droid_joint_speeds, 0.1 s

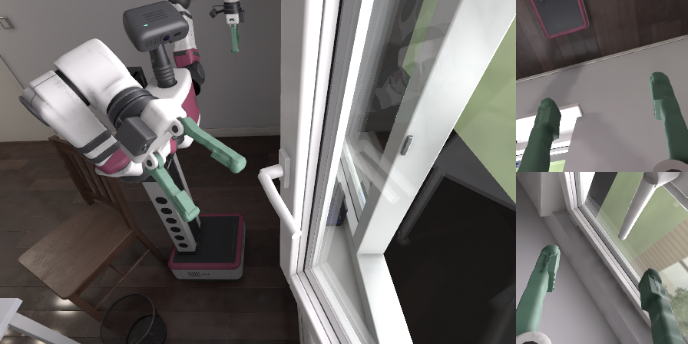R joints 87 101 51 -135 105 -137, 329 -641 1416, 68 -47 -55, 69 18 70, 90. L joints 16 147 100 -32 97 -170, 269 287 1271, 0 0 -100, 0 100 0, 100. Torso joints 749. Camera 413 -874 1675, -6 71 -70, 100 3 -6

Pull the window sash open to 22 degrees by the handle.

[0.00, 0.03, 0.01, 0.03, 0.01, 0.00, 0.08, 0.06, -0.03, 0.02, -0.02, 0.03, 0.03, 0.00, 0.000]
